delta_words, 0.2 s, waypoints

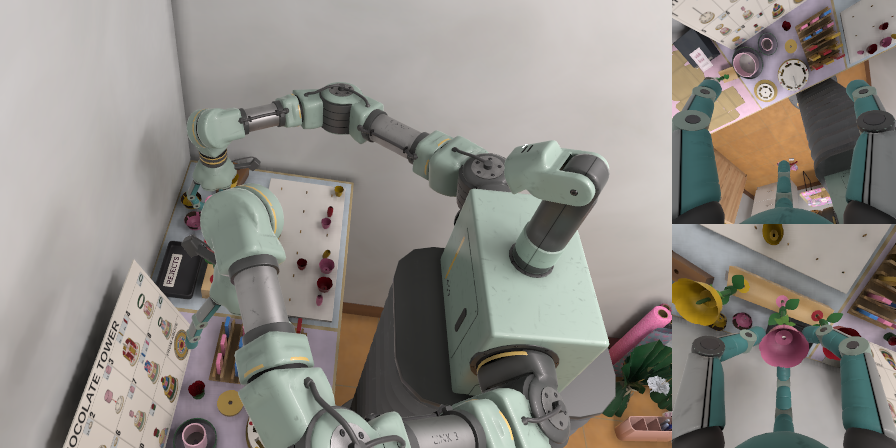R -164 1065 880, 0 100 0, -23 0 -97, 48, tips 0 -32 146, 28 16 147, -28 15 147. L -49 771 419, 0 100 0, 4 0 100, 142, tips 0 82 147, 71 -41 147, -71 -41 147. Base. Camera 1291, 9 78 62, 99 -11 0

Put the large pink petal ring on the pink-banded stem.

R down 13 tipaway 0 close 14t500503499i496497499m504497499 L right 1 tipaway 0 B500500500
